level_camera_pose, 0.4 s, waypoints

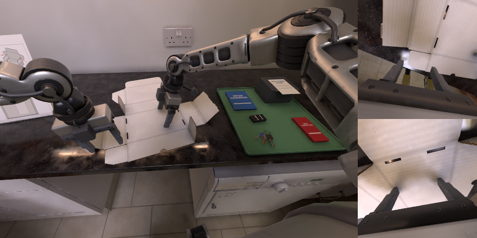R -63 377 390, -30 95 -10, 31 0 -95, 100. L -214 328 220, 6 100 3, 95 -7 31, 70. Base. Head -15 46. Camera 394, 0 72 70, 100 0 0
R484594347470595490531500405100 L447582305506600503595493531070 B500500500 E500500

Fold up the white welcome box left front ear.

R484599347471595491532501405100 L448595305506600502595494531070 E501500
